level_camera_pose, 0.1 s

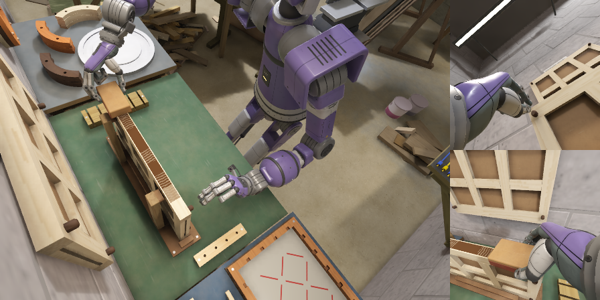R -249 608 523, 30 84 -45, -84 0 -55, 55, tips 15 13 124, 23 83 125, 6 84 125, -10 43 56. L 45 648 224, -82 2 -58, 2 100 1, 0, tips 16 -44 124, 24 -53 125, 6 -50 125, -10 -41 60. Base. Camera 927, 13 85 50, 99 -15 0
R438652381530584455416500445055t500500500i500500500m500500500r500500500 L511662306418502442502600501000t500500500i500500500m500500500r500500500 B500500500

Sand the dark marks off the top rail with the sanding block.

R443653373530584456416501445040t505547483i499473495m499474493 L511662306418502442502600501001t500497498i499502499m500502499
